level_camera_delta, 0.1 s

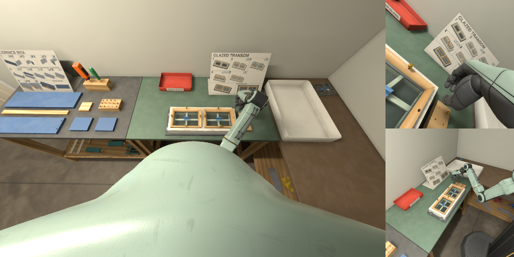R 313 688 540, 13 99 7, -1 -7 100, 20, tips 20 37 149, 31 76 150, 8 75 149, -13 48 79. Base. Head 0 62. Camera 814, 0 88 47, 100 0 0

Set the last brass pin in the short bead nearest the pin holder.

R550518495500501497501t500500500i500500500m500500500r500500500 B500500500
